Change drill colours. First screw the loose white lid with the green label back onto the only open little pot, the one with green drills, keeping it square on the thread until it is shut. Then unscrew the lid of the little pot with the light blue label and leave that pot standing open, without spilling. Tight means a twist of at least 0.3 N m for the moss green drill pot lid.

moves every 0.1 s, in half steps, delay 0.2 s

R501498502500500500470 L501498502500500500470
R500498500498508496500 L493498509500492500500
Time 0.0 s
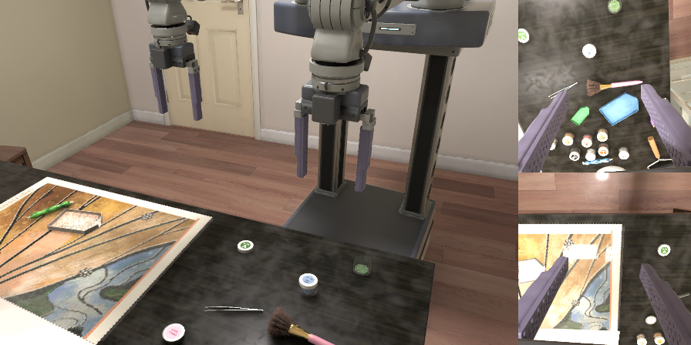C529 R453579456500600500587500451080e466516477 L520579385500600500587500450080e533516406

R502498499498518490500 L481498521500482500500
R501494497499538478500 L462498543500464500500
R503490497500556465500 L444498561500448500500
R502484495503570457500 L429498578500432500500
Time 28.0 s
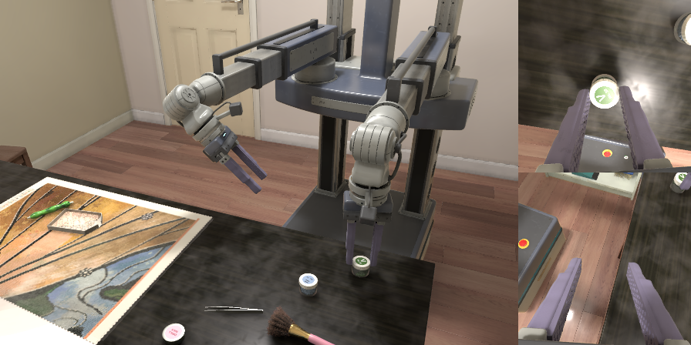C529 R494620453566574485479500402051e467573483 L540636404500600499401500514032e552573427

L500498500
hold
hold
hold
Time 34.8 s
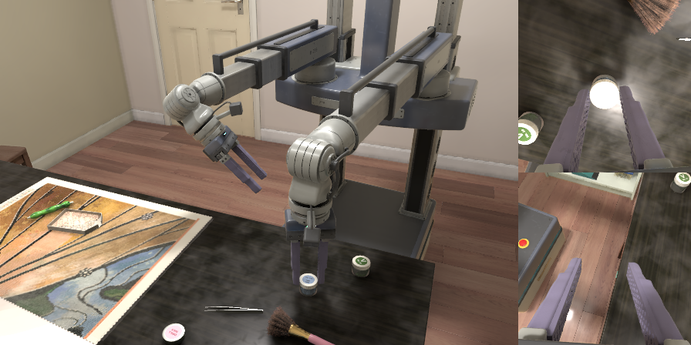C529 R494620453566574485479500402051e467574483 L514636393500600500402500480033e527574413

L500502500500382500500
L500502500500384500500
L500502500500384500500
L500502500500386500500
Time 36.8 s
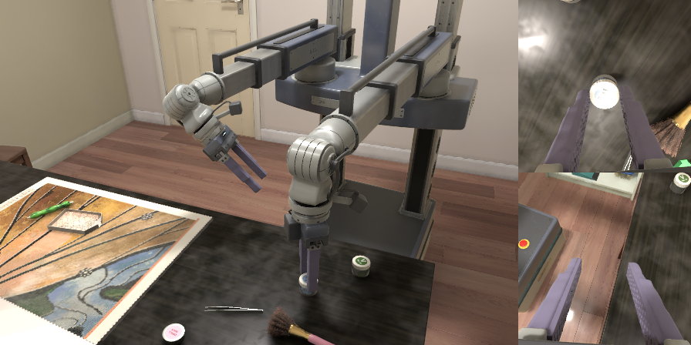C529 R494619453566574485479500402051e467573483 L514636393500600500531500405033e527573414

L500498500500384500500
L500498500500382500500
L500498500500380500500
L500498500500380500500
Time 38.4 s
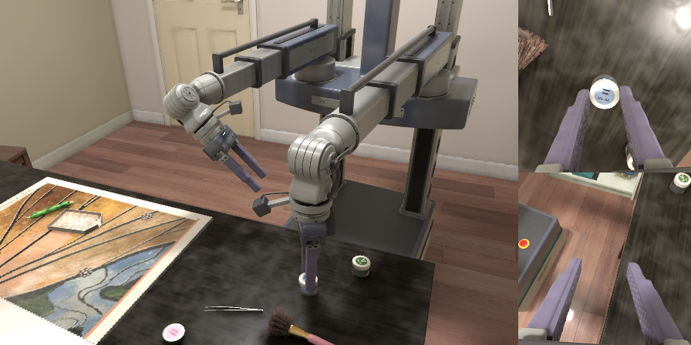C529 R494619453566574485479500402051e467573483 L514635393500600500476500597033e528573414

L500500500500450500500
hold
hold
hold
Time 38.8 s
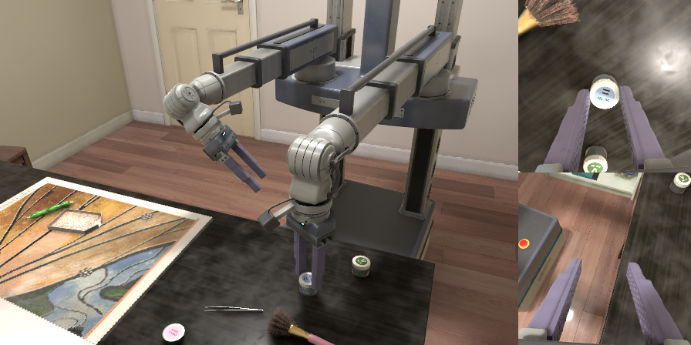C529 R494619453566574485479500402051e467573483 L514635393500600500442500581033e527573414

R499496498 L500496500
R499486498e502486499 L500486500e500486500
R500476500e502476499 L500474500e500476500
R503472501e502474499 L500472500e499474498
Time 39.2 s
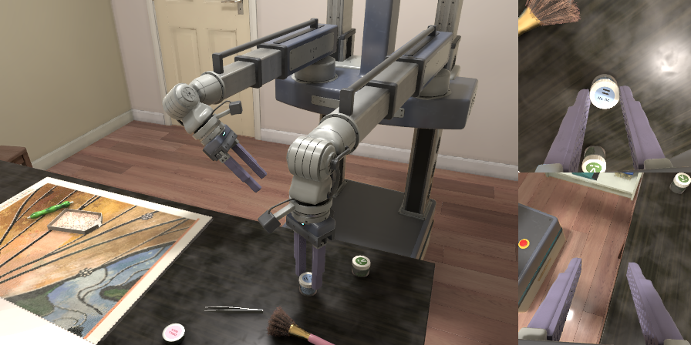C529 R494619453566574485479500402051e467572483 L514635393500600500442500581033e527572414

L500482500
hold
hold
L494498511
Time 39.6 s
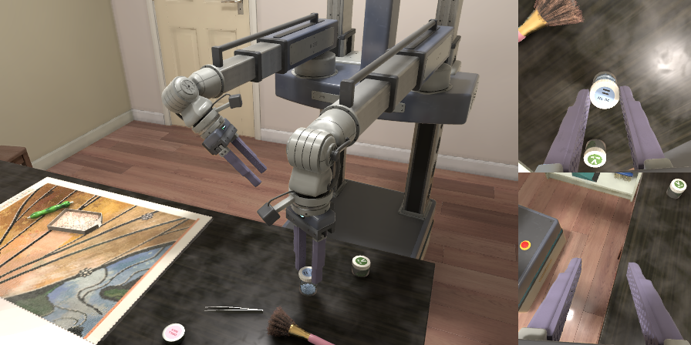C529 R494616453566574485479500402051e467569483 L514632393500600500442500581033e527569414

L484496524
L471496543500502500500
L461496556
L456496565500502500500
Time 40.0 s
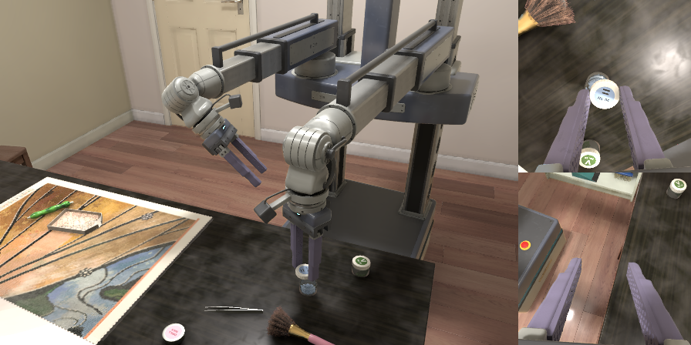C529 R494616453566574485479500402051e467569483 L511632397500600500442500581033e525569418

L456496565500504500500
L464496553
L475496537
L486496519
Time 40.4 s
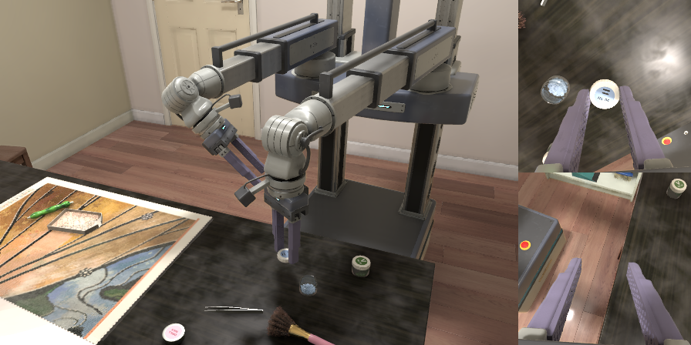C529 R494616453566574485479500402051e467569483 L503632409500600500444501583033e518569428

L496496506501500502500
hold
hold
hold
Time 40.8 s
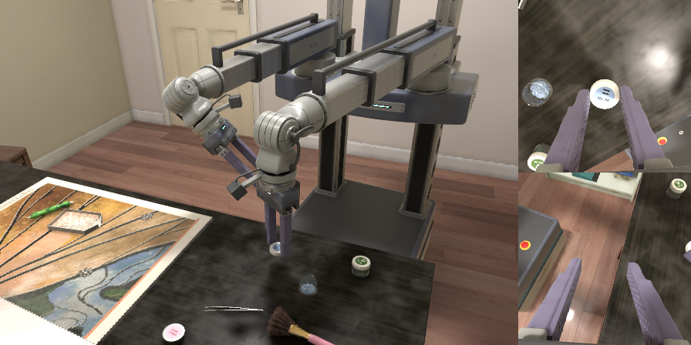C529 R494616453566574485479500402051e467569483 L501632411500600500444500583033e517569430

R500502500 L501502502
R500516500e500518500 L501514502e498518501
R500532500e500534500 L501532502e498534501
R501542502e500544500 L500542500e497544499
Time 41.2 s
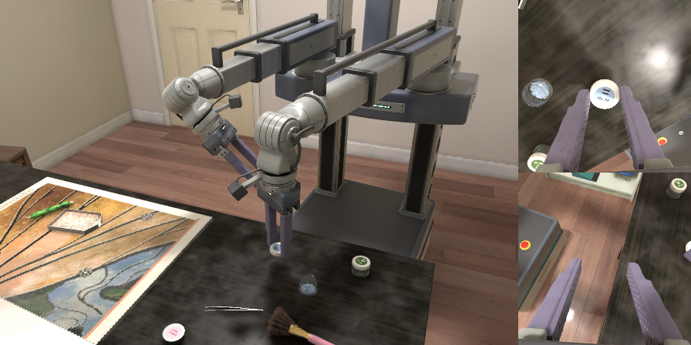C529 R494617453566574485479500402051e467570483 L501633411500600500444500583033e517570430

R501538502e500540500 L500538500e499540498
R501522502e500522500 L500520500e499522498
hold
hold
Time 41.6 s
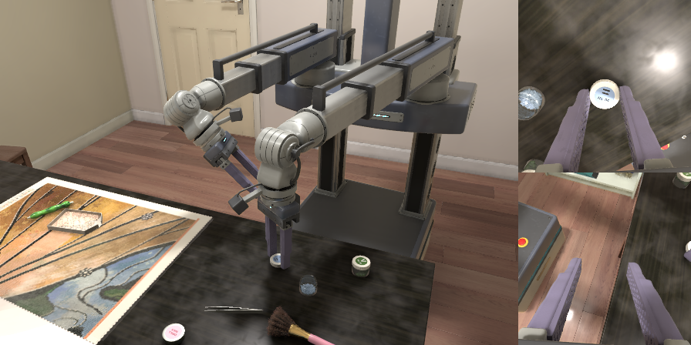C529 R494624453566574486479500402051e467577483 L501640411500600500444500583033e517577430

hold
R500500500 L503500501
R500502500 L503502501
R500504500 L500504500
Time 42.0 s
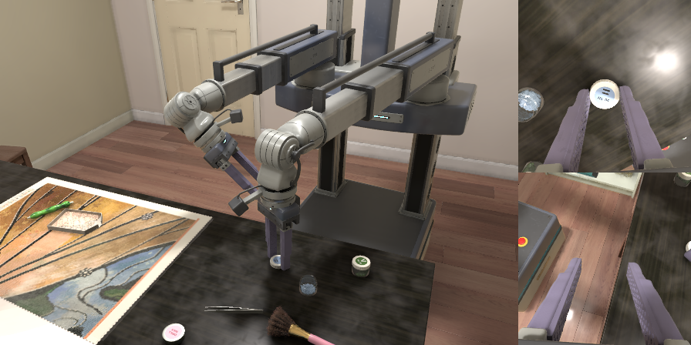C529 R494624453566574485479500402051e467577483 L501640411500600500444500583033e517577430

L500500500
hold
hold
L500498500
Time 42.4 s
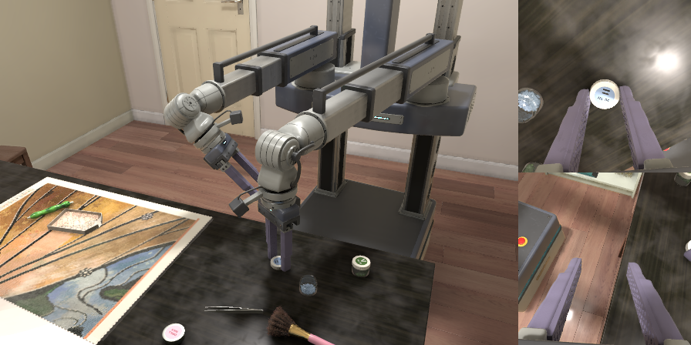C529 R494624453566574485479500402051e467578483 L502641411500600500444500583033e517578430

hold
hold
hold
L500498500500500500517
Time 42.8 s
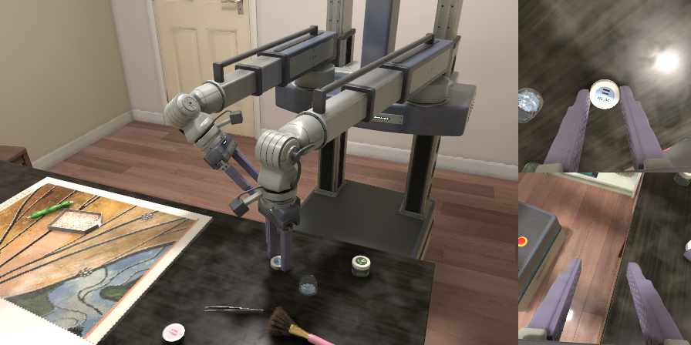C529 R494624453566574485479500402051e467578483 L502641411500600500444500583033e517578430

hold
hold
hold
hold
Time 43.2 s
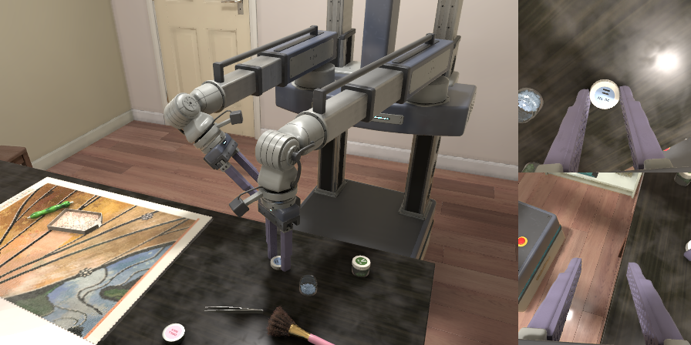C529 R494625453566574485479500402051e467578483 L502641411500600500444500583040e517578430

hold
hold
hold
R501494502 L500494500
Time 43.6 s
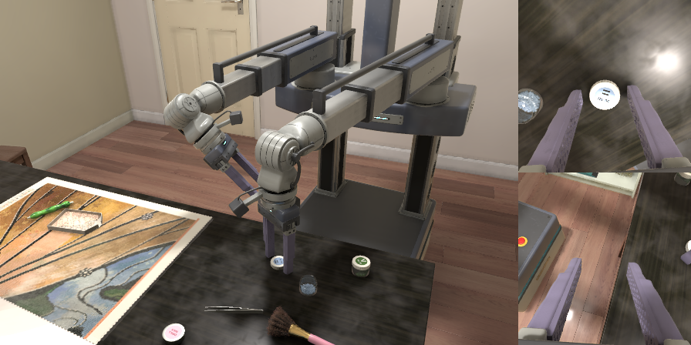C529 R494625453566574485479500402051e467578483 L501641411500600500444500583050e517578430

R501484502e500486500 L500484500e500486500
R501468502e500470500 L500466500e500470500
R502450499e498456501 L501450502e500456500
R502438499e496450500 L503436501e500450500
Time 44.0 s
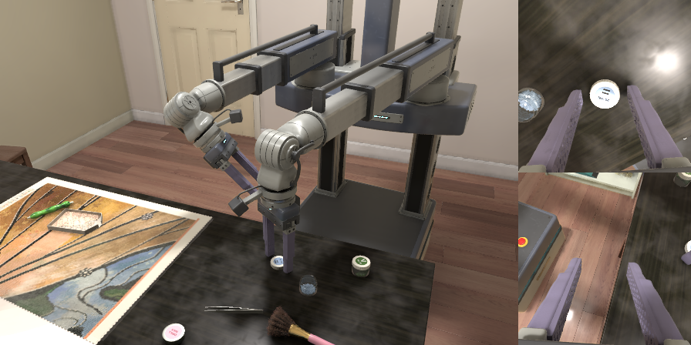C529 R494621453566574485479500402051e467576483 L501637411500600500444500583050e517576430

R500436500e494450501 L503436501e500450500
R501438502e496450502 L500434500e500450500
R501442502e498450501 L500436500e500450500
R501442502e500450500 L500436500e500450500
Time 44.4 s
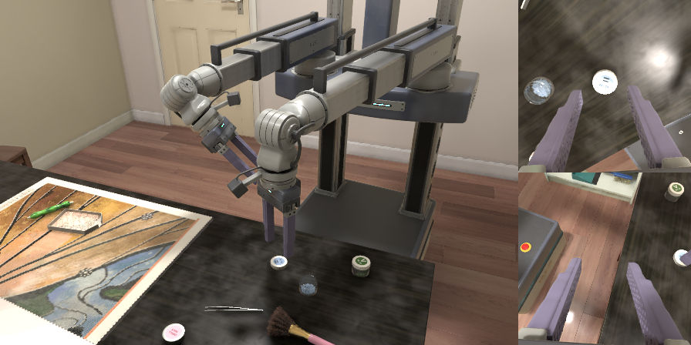C529 R494611453567573485479500402051e466566483 L502628411500600500444500583050e517566430

R500448500e502450499 L501442502e500450500
R500462500e506458498 L501456502e500458500
hold
hold
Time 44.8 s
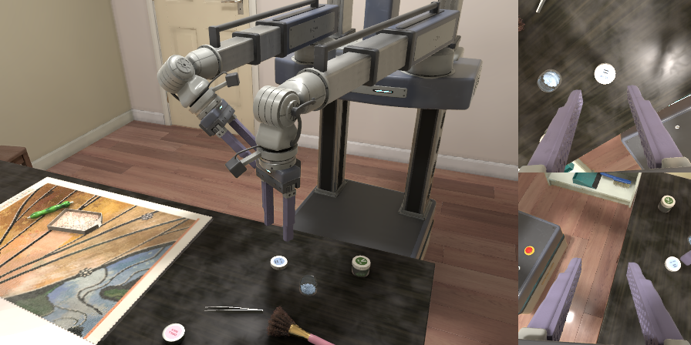C529 R494602453566574485479500402051e467556483 L501619411500600500444500583050e517556430

hold
hold
hold
hold
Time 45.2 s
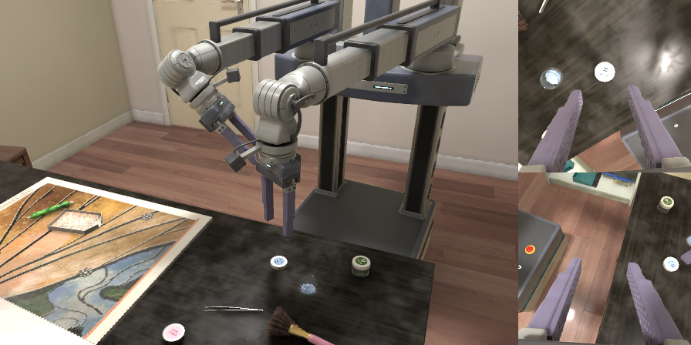C529 R494602453566574486479500402051e467555483 L501618411500600500444500583050e517555430

hold
hold
hold
hold
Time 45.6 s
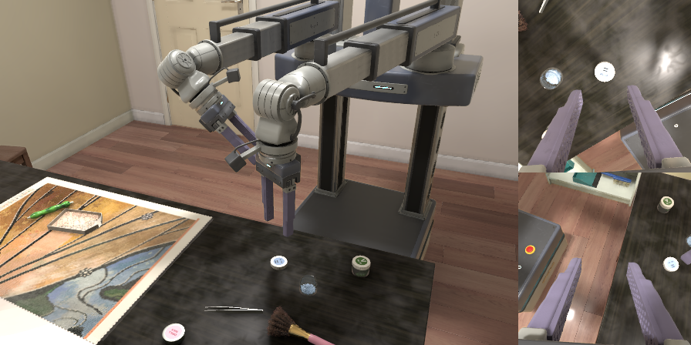C529 R494602453566574486479500402051e467555483 L501618411500600500444500583050e517555430

hold
hold
hold
hold
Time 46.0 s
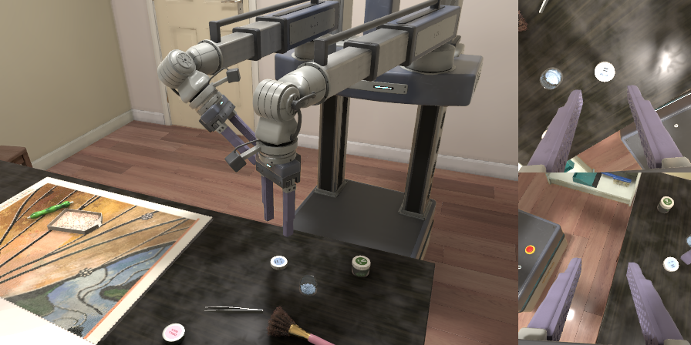C529 R494602453566574486479500402051e467555483 L501618411500600500444500583050e517555430

hold
hold
hold
hold
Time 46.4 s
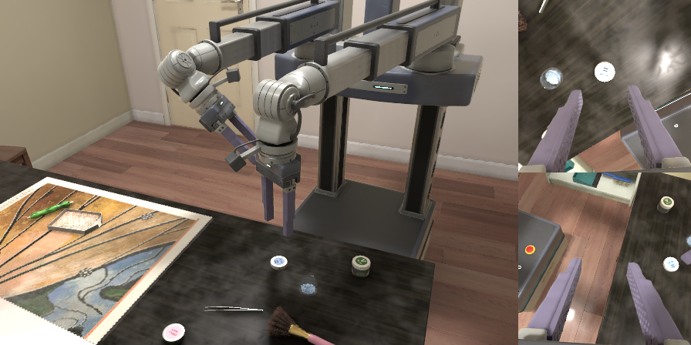C529 R494602453566574486479500402051e467555483 L501618411500600500444500583050e517555430

done
